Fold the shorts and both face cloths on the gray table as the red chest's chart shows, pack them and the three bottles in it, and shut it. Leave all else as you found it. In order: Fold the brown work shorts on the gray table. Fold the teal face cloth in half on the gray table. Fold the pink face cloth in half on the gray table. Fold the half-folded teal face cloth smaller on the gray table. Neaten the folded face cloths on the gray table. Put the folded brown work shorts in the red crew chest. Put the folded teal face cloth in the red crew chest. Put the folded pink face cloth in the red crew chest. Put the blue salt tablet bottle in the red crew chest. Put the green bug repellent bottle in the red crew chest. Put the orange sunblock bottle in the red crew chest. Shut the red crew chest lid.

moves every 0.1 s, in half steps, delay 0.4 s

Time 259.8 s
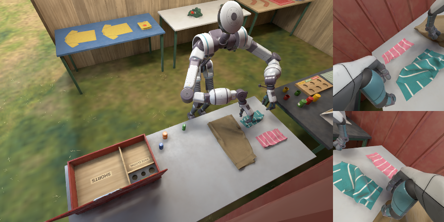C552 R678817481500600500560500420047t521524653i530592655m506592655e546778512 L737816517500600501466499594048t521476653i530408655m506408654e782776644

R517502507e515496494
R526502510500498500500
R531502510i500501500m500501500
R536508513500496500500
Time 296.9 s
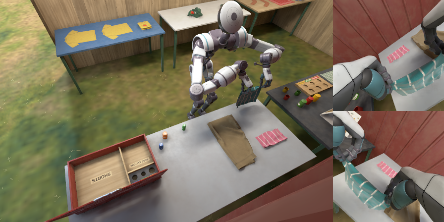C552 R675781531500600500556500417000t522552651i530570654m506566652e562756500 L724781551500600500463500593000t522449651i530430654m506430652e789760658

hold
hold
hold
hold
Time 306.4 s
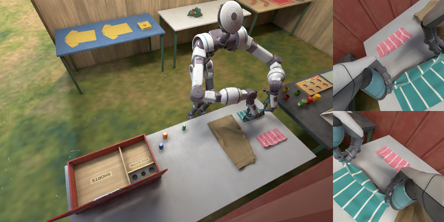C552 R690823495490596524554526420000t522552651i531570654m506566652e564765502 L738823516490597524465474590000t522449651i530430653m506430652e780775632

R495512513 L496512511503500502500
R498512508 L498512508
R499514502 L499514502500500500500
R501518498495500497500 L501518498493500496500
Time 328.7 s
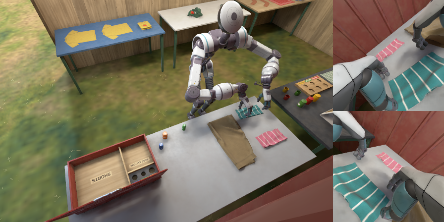C552 R683820505500600500556500417065t521515653i530601655m506601654e554767505 L732820526500600499476501597081t521492653i530391655m506391654e784773652

R491486495 L510486499
hold
hold
hold
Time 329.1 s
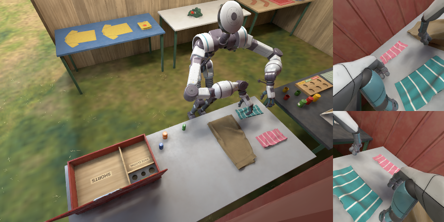C552 R680811503500600500556500417081t521507653i530609655m506609654e550762504 L736811525500600500476500597082t522493653i530391655m506391654e786768652

B502500500
B512500500
B528500500
B542500500
B546500499
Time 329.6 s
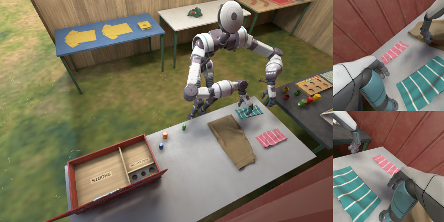C552 R679810502500600500556500417082t521507653i530609655m506609654e549762504 L737810525500600500476500597082t522493653i530391655m506391654e786768652

B540500499
B524500500
hold
hold
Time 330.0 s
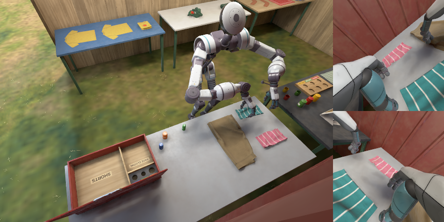C552 R685810489500600500556500417082t521507653i530609655m506609654e555762491 L743810512500600500476501597082t522493653i530391655m506391654e792768639

L496492511
hold
hold
hold
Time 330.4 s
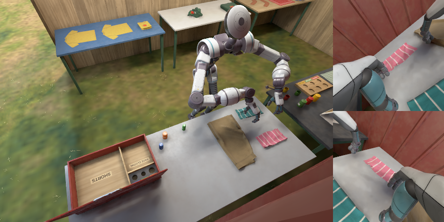C552 R687810484500600500556500417082t521507653i530609655m506609654e558762485 L745810506500600500476500597082t522493653i530391655m506391654e794768633

hold
hold
hold
hold
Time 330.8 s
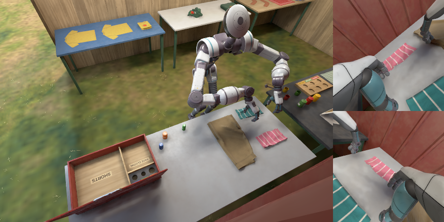C552 R687811483500600500556500417082t521507653i530609655m506609654e557762485 L745811506500600500476500597082t522493653i530391655m506391654e794768634

R502500505500490500500t500501500i500499500m500499500 L503500486500510500500t500499500i500501500m500501500
R500496516500482500500t500502500i500498500m500498500 L506498473500520500500t500498500m500502500
R501494523500476500500 L506496464500526500500t500497500m500501500
R503494527500474500500t500502500i500498500 L504498461500528500500t500493500i500504500m500502500
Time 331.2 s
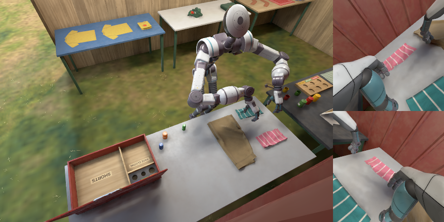C552 R687810484500600500556500417082t521507653i530609655m506609654e558762485 L745810507500600500476500597082t522493653i530391655m506391654e794768634

R507496529500472500500t500503500 L505498455500532500500t500498500i500503500m500503500
R508496530502472501500t500507500i500496500m500498500 L507498451499532502500t500496500m500502500
R513498530503470499500t500502500i500497500m500497500e495488497 L508498449499534502500t500490500i500506500m500505500
R516498532501468498500t500504500i500497500m500498500 L505498446499534502500t500499500i500503500m500502500
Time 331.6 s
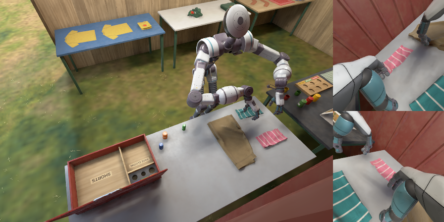C552 R688809488500600500568500426078t521509653i530607654m506607654e555761486 L746810501501600500492500600077t522490653i530392655m506392654e794767630

R517502535501468498500t500500501 L505500443500536500500t500499500
R519504536502468501500t500501500i500498500m500497500 L502500439500536500500t500503500i500501500m500501500
R521506532502466501500t500503500i500497500m500498500 L500500438500536500500i500501500m500502500
R524508532501466498500t500501500i500499500m500499500 L499500437500536500500t499500500
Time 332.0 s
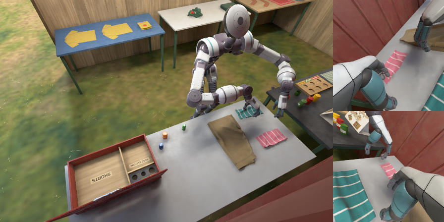C552 R690809494500600500580500440071t521513653i530604654m506605654e555759485 L747809492500600500514500599066t522483653i530397655m506396654e793768624

R523512533501466498500t500501500i500498500m500497500 L498502435500536500500t500499500i500501500m499500500e479500426
R524516534501466498500t500504500i500497500m500498500e519494495 L494504433500538500500t500495500i500503500m500501500e474500424
R524518532500466500500t500501500i500499500m500499500e522494494 L492506433500538500500t500498500i500502500m500503500e469502421
R524522530502468501500t500502500i500498500m500497500 L491510435500536500500t500495500i500503500m500502500e463504419
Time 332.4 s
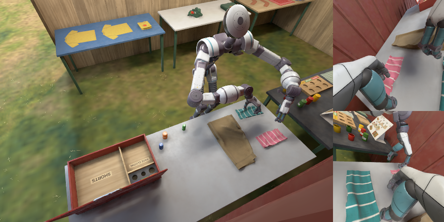C552 R694809501499600500592501461067t522515653i529601654m506603654e556758484 L747809479500600500538500592067t522485653i530398655m506398654e791769612

R522528526503468499500t500503500i500497500m500498500 L487514438500536500500t500500499i500501500e459504417
R521528523501468498500t500508500i500494500m500497500 L485514437498534499500t500499500i500502500m500503500e457500418
R518532521501470498500t500501500i500498500m500498500 L481522441498534499500t500498500i500503500m500502500
R518532521500470500500t500502500i500498500 L479524444498532499500t500500501i500501500m500501500
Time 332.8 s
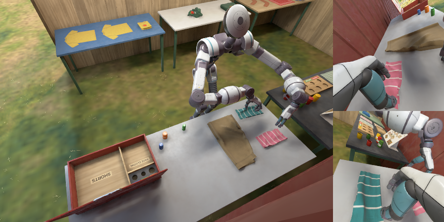C552 R699813507499600499599500484063t522517653i529600654m506601654e560757483 L746810466500600501561500579062t521482653i530401655m506399654e785769596

R514536515502472501500t500498500i501500500m500497500 L476532452500532500500t500499500i500502500m500503500
R513536514502472501500t500501500i500499500m500499500 L478536458500530500500t500496500i500503500m500502500
R508536509501476498500 L480542466501526498500t500499500i500502500m500501500
R507536508501478498500t500504500i500497500m500499500 L481546473499524497500
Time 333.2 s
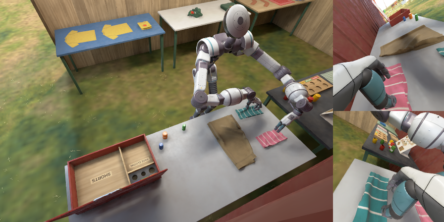C552 R703819512500600499600500506055t522521653i529595655m506598654e565759483 L743814453500600500579500561057t522480653i530403655m506402654e776769579

R505534507500486500500t500501500i500499500 L483546481t499500500m500502500
R506532506t500501500i500499500 L489546487500506500500
R504530505t500498500i500501500m500498500 L495544493t500499500
R502528501t500499500e503510502 L494540494
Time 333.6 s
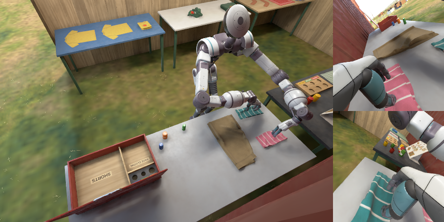C552 R705826515500600500597500524054t522522653i530595655m506597654e569760483 L738822445500600501590500544053t522478653i530405655m506404654e766770565

R500524500m500499500e502506501 L495538497e494510499
R500522500 L498532499e496506500
L500518500
hold
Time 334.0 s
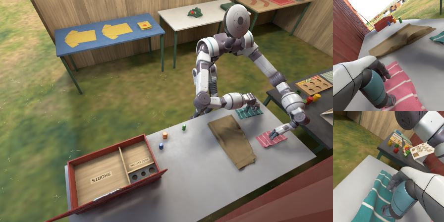C552 R706833516500600500596500529052t522522653i530594655m506594654e572764483 L736832442500600500592500540052t521478653i530405655m506406654e758773559

hold
hold
hold
R500502500 L500502500
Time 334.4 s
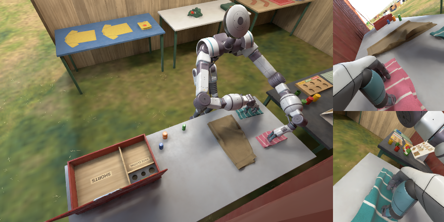C552 R706836516500600500596500529052t522522653i530594655m506594654e572765484 L736836442500600500592500540052t521478653i530406655m506406654e758774559

R500506500 L500504500
R500506500 L500506500
R500506500 L500508500
R500508500
hold
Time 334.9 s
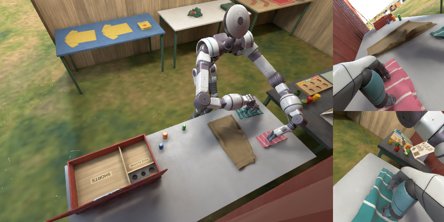C552 R706837516500600500596500529052t522522653i530594655m506594654e572765484 L736836442500600500592500540052t521478653i530406655m506406654e758774559

Li500501500
Rt500507499i500496500m500499500 Lt501493499i500504500m500502500
Rt501513498i500492499m500496500 Lt501487498i500508499m500504499
R498506499t501518497i500489498m500495499 Lt501483497i500510498m500505499
Rt502522495i500485497m500492498 Lt501480496i500514498m500508499
Rt501515497m500493499 Lt501487497i500510498
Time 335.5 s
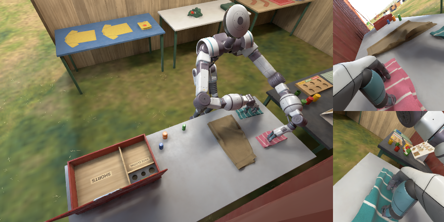C552 R706837516500600499596500528052t521522653i530594654m506594654e572765484 L735836442500600500592500540052t521478653i530406655m506406654e757774559

Rt501510498i500492499m500494500 L502506501t501490498i500508499m500506500
R500504500t500501501i500497501m500496501 L502506501t500498500m500504500
Rt499496502i500500501 Lt499503502i500500501m500502501
Rt499494502i500501501 Lt499505502
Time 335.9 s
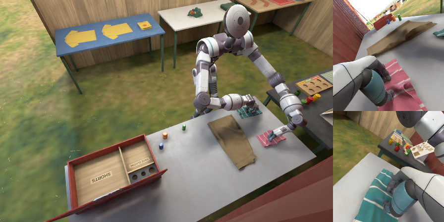C552 R706837516500600500596500529021t523543649i530580652m506587652e572766484 L735837442500600500592500540023t522459650i530419653m506413653e757774559

R501506498t499495502i500502501m500499501 L503508499t499506502i500497501
Rt499495502i500503501 Lt499505502i500498501m500500501
Lt500505501i500497501
R499508497t500496501i500503501m500500501 Lt500504501
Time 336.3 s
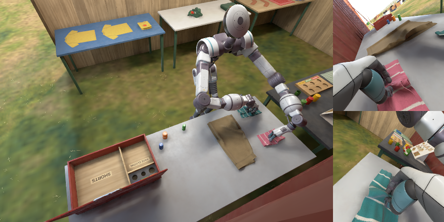C552 R706837516500600499596500529013t523546650i530576652m506582653e572766484 L735837442500600500592500540014t523455650i530423652m506418653e757775559

Rt500496501 L501508498t500504501i500497501
Rt500494501i500504501m500502501 Lt500505501i500496501m500498501
R498506499t500492501i500506501m500504501 Lt500507501i500494501m500497501
Rt500491501i500507501 Lt500507501
Rt500492501i500506501m500504501 L502508501t500507501i500495501m500497501
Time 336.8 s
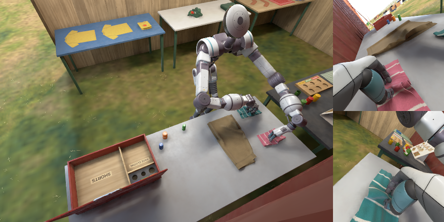C552 R707837516500600499596500529018t522541652i530578653m506580653e572766484 L735837442500600500592500540021t522461652i530422653m506418653e757774559

Rt500494501i500505501m500504501 Li500495501m500497501
Rt500500501i500502501m500501501 Lt500501501i500498501m500499501
Rt500506500i500498500m500499500 Lt500495500i500501500m500501500
R501506498t501512498i500494499m500496499 Lt501489498i500505499m500503499
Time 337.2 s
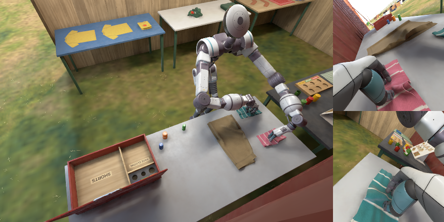C552 R706837516500600499596500529029t522534652i530582654m506583654e572765484 L735837442500600500592500540028t521466652i530418654m506417654e757774559

Rt501515497i500492498m500495499 Lt501486497i500508498m500504499
Rt501517495i500489497m500494498 Lt502483495i500511497m500506498
Rm500495499 Lt501487496i500509498m500505499
Rt500505499i500496500 Lm500504500
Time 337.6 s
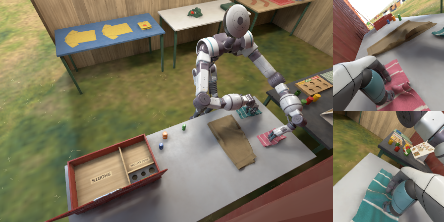C552 R706837516500600499596500529027t522535653i530582654m506583654e572765484 L735837442500600500592500540028t521465653i529418654m506417654e757774559

R500504500t500498501i500500501m500499501 Lt500499500i500502500m500501501
Rt499495502i500501501 Lt500502501i500500501
R500506500t499495502i500502501 L502508501t499504502i500499501
Rt499495502i500503501m500501501 Lt499505502i500498501m500499501
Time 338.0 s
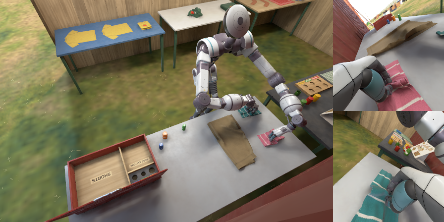C552 R706837516500600500596500529003t523551649i530572652m506576652e572766484 L735837442500600500592500540004t523449649i530427652m506424652e757775559

Rt500495502 Lt499505502i500497501
Ri500503501 Lm500499501
Rt500495501i500503501m500501501 Lt500504501
Rt500495502i500502502m500500502 Lt500499500i500500501m500501500
Rt500500501i500501501m500501501 Lt501493498i500504499m500503500
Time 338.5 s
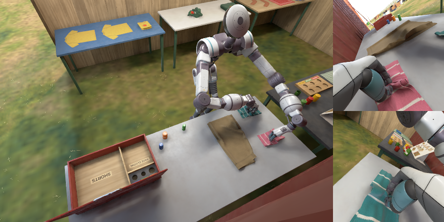C552 R706837516500600499596500528007t522547651i529573653m506576653e572766484 L735837442500600500592500540007t522453651i529427653m506424653e757775559

Rt501507499i500498499m500499500 Lt501489497i500506498m500504499
R499508497t501511497i500495498m500497499 L501508498i500506498
Rt501507498i500497499m500498500 Lt501494498i500504499m500502500
Rt500501500i500499500 Lt501496499
Rt500498501i500501501m500501501 Lt500497500i500502500m500500501
Rt500497501m500502501 Lt500499500
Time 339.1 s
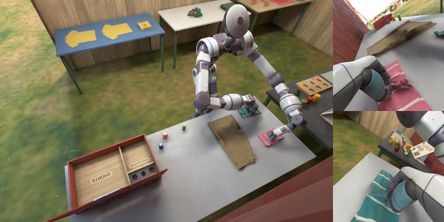C552 R706837516500600499596500528006t522547652i529573653m506575653e572766484 L735837442500600500592500540002t522450650i529429652m506427652e757775559

Rt500497501i500502501 Lt500500501i500501500
Rt499497501 Lt500502501i500500501m500499501
Rt500501500i501500500m500500501 Lt500498500i500502500m500500501
R501506498t500506498i500496499m500498500 Lt501491497i500506498m500503500
Rt501511496i500493498m500497499 Lt501489496i500507497m500504499
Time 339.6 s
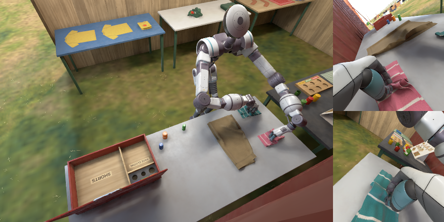C552 R706837516500600499596500529004t522549652i529572653m506574653e572766484 L735837442500600500592500540002t522451651i530429653m506428653e757774559

Rm500497499
Rt501510497i500493498 Li500507498
hold
hold
Rm500497499
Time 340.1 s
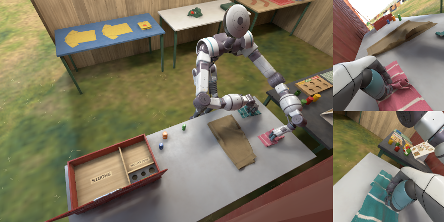C552 R706837516500600499596500529001t522550651i530571653m506572653e572766484 L735837442500600500592500540001t522450651i530429653m506429653e757774559

Rt501511496
R500502500i499492497 L502504501
R500492500 L503494502t501489497
R503480499 L506484501
R506470501 L508472502
R509468505 L510466503t501489496i500509497m500503499
R512466507 L513466505
R518464505 L515466506
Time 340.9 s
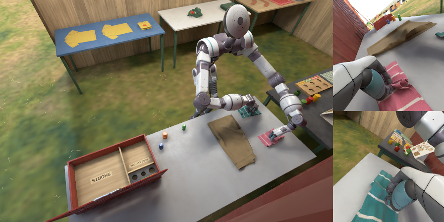C552 R706837516500600500596500528000t522551651i529571654m506571653e572765484 L735837442500600500592500540000t522450651i530429654m506430653e758774559

R521462507 L518464508i499509497
R523464508e523480492 L523462508
R525464509e525478491 L525462509
R526462510 L526462510
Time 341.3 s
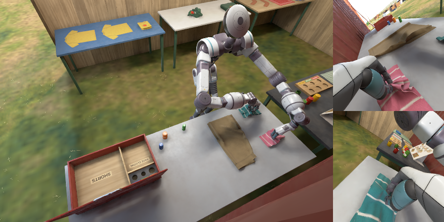C552 R708829517500600500596500528000t522551651i529571654m506571653e574762483 L738829443500600500592500540000t522450652i530429654m506430653e761772560

R528462511 L527464513
R530462512 L530464512
R531464510500498500500 L530464512
R532464513500494500500 L533464511e519478511
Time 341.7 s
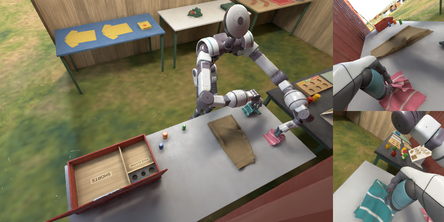C552 R713821518500600500596500529000t522551651i529571654m506571653e579758481 L742821445500600500592500540000t522450652i530429654m506430653e764768562

R531466510500494500500 L530464512e519476511
R530466512500494500500 L530466512
R530468512500494500500 L530468512
R530470512501494498500 L528470511
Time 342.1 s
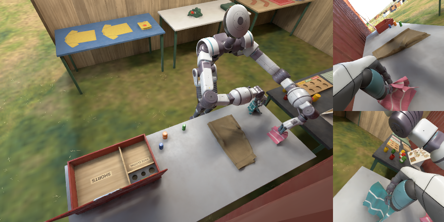C552 R718815521500600500596500529000t522551651i529571654m506571653e585756480 L748815447500600500592500540000t522450652i530429654m506430653e767766564

R528472511501494498500 L526472510
R525472509500494500500 L525474509
R523474508500494500500e529480498 L525474509
R521478507500494500500 L523478508
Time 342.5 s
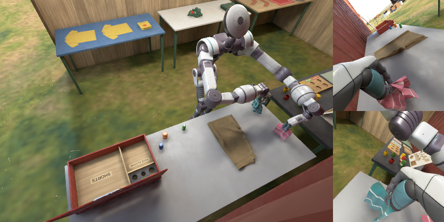C552 R725807524500600500594500534000t522551651i529571654m506571653e594752480 L755807450500600500592500540000t522450652i530429654m506430653e771761566

R518482508502494501500 L518482508
R513486505 L511486504
hold
L500498500
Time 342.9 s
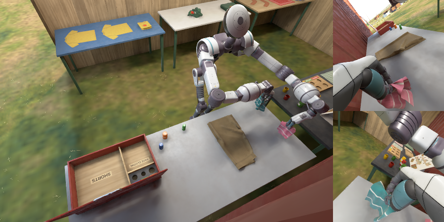C552 R730802525500600500593500537000t522551651i529571654m506571653e598750479 L759802452500600500592500540000t522450652i530429654m506430653e772759567

hold
hold
hold
hold
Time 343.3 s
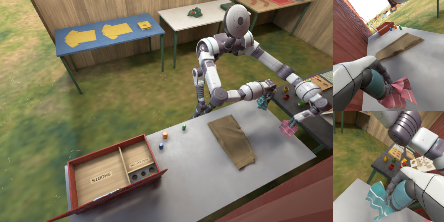C552 R733799526499600500592500540000t522551651i529571654m506571653e601748479 L762799453500600500592500540000t522450652i530429654m506430653e774758568

hold
hold
hold
hold
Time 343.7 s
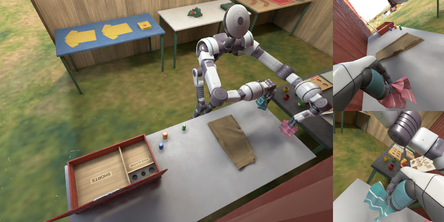C552 R733799526500600500592500540000t522551651i529571654m506571653e601748479 L762799453500600500592500540000t522450652i530429654m506430653e774758568

hold
hold
hold
hold
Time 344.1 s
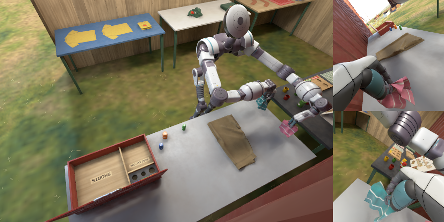C552 R733799526500600500592500540000t522551651i529571654m506571653e601748479 L762799453500600500592500540000t522450652i530429654m506430653e774758568

hold
hold
hold
hold
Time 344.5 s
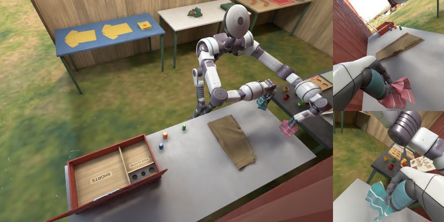C552 R733799526500600500592500540000t522551651i529571654m506571653e601748479 L762799453500600500592500540000t522450652i530429654m506430653e774758568

hold
hold
hold
hold
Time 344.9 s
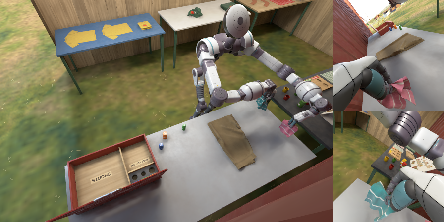C552 R733799526500600500592500540000t522551651i529571654m506571653e601748479 L762799453500600500592500540000t522450652i530429654m506430653e774758568

hold
R492506498 L493506496
R485512494 L485512494
R477516492 L477516492
R474516490 L475516491
R472516489 L472516489
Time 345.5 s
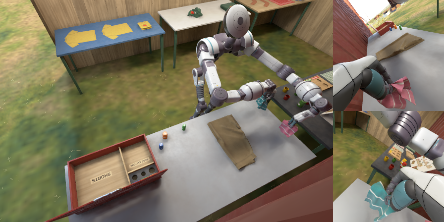C552 R733799526500600500592500540000t522551651i529571654m506571653e601748479 L762799453500600500592500540000t522450652i530429654m506430653e774758568

R469518490 L470518488
R467518486 L467518486
R462518486 L464518487e491506492
R460516485 L460518485e489504491
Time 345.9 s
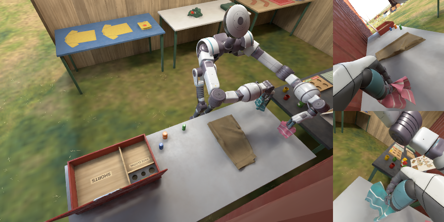C552 R729802525500600500592500540000t522551651i529571654m506571653e597750479 L758802451500600500592500540000t522450652i530429654m506430653e772760567

R460518485 L460518485
R459520484e456500501 L457520483
R456522484 L457520483
R457518483 L457520483
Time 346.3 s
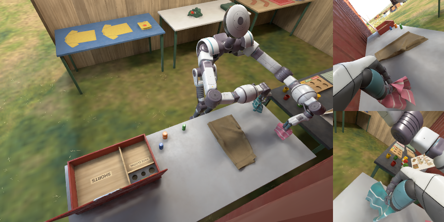C552 R721806522500600500592500540000t522551651i529571654m506571653e587752479 L750806448500600500592500540000t522450652i530429654m506430653e769762564

R457520483 L457520483498500499500
R457520483 L456522484
R455522482 L454522483
R457524483 L457524483
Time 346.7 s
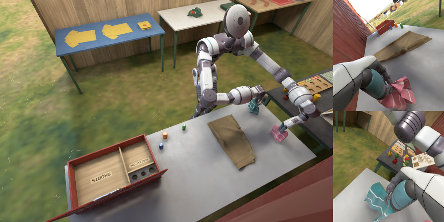C552 R712810518500600500592500540000t522551651i529571654m506571653e578753480 L742810445500600501592500540000t522450652i530429654m506430653e765764561

R457526483 L457526483
R459526484e458502509 L459526484
R460526485e461500508 L462526486
R464528487 L463526484
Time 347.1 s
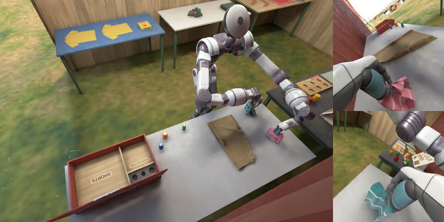C552 R703814515500600500592500540000t522551651i529571654m506571653e568755481 L733814441500600500592500540000t522450652i530429654m506430653e761767558

R466530488 L466530488
R467528486 L467528486e482506487
R470528488 L470528488
R472528489 L474528490
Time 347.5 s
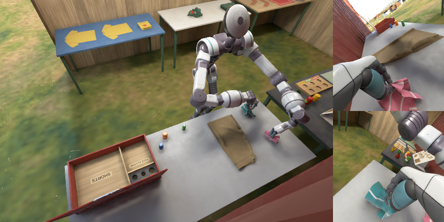C552 R696819512500600500592500540000t522551651i529571654m506571653e562755483 L725819438500600500592500540000t522450652i530429654m506430653e757768556

R477530492 L475530491
R479528493 L479530493
R482528495 L483528493
R487526495 L489524496
